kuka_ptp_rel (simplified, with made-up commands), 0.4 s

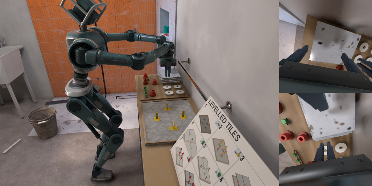R joints 80 8 -75 58 75 -95 -43, 572 -48 88, -1 1 -100, 100 0 -1, 10. L joints 85 26 -86 73 84 -78 50, 587 110 93, 16 -14 -98, 3 -99 14, 110. Torso joints 369. Base. Camera 314 -1345 635, 3 89 -46, 100 -6 -5

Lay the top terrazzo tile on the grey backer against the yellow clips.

R: PTP_REL {A1 -0.54, A2 -4.35, A3 -0.48, A4 -9.57, A5 -1.28, A6 2.93, A7 -4.46}
R: GRIP(52.4)
L: PTP_REL {A1 -1.47, A2 -3.17, A3 0.06, A4 -6.75, A5 -0.39, A6 1.49, A7 -4.14}
